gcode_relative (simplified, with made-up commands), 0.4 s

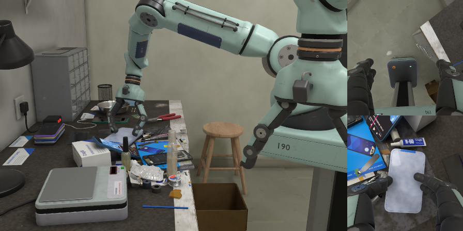R 73 -803 793, 36 5 -93, 29 -96 6, 61, tips 0 -43 176, 15 31 176, -15 51 178. L 528 -68 982, 0 0 -100, 0 -100 0, 152, tips 0 92 177, 15 -91 178, -15 -91 178. Camera 1071 17 1216, -82 -50 -27, -52 86 1

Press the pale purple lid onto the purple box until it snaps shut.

T1 G91 G1 X-0.5 Y-0.8 Z5.9 A0.0 B0.0 C0.0 S46.3
T2 G91 G1 X0.0 Y-0.4 Z0.0
